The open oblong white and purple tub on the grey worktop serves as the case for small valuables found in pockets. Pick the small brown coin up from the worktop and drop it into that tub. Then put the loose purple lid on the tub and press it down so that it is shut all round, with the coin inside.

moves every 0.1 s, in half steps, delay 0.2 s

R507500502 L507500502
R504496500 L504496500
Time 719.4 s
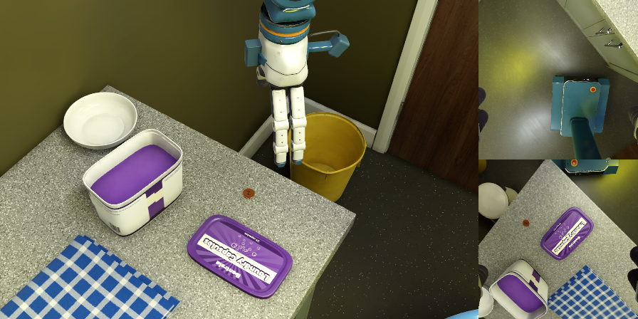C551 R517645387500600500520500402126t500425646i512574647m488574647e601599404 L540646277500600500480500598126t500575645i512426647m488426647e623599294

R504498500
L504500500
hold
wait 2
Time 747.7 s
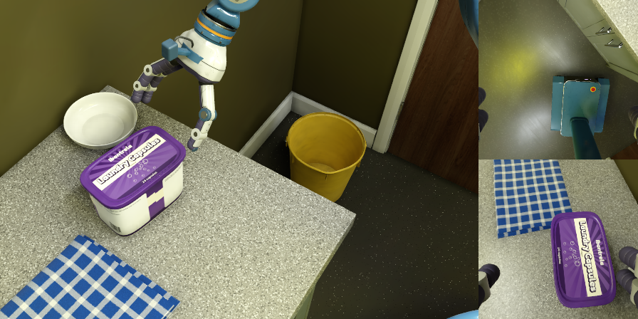C551 R477668406454581463431493572109t500436646i512563647m488563647e589609434 L540646277500600500480500598126t500575645i512426647m488426647e623599294

hold
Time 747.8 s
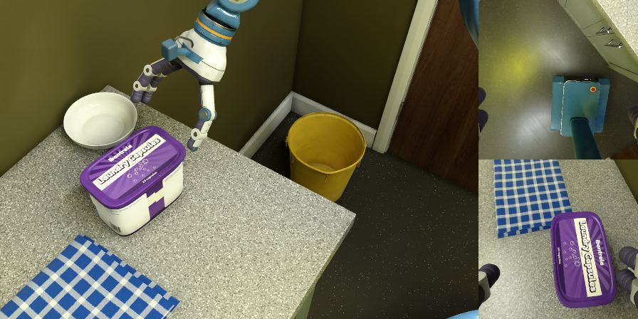C551 R477668406454581463431493572109t500436646i512563647m488563647e589609434 L540646277500600500480500598126t500575645i512426647m488426647e623599294

done
